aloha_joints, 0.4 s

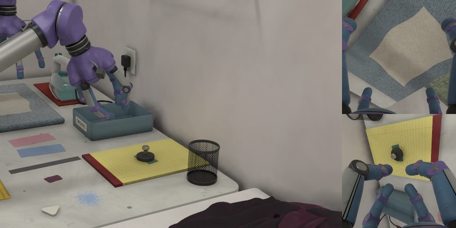R joints 22 10 95 41 -108 -93, 706 -339 172, 48 -7 -87, -52 78 -34, 42, tips 0 -31 179, 31 0 179, 0 31 179, -30 0 178. L joints 27 0 92 106 164 -164, 604 258 151, 0 0 -100, 0 -100 0, 195, tips 0 110 179, 110 0 179, 0 -110 179, -110 0 179. Camera 111 -1534 621, 51 79 -33, 85 -53 5
[0.466, 0.000, 1.598, 1.847, 2.860, -2.865, 1.00, 0.000, 0.110, 0.179, 0.110, 0.000, 0.179, 0.000, -0.110, 0.179, -0.110, 0.000, 0.179, 0.390, 0.172, 1.666, 0.708, -1.887, -1.615, 0.22, 0.000, -0.031, 0.179, 0.031, 0.000, 0.179, 0.000, 0.031, 0.179, -0.030, 0.000, 0.178]

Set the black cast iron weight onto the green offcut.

done
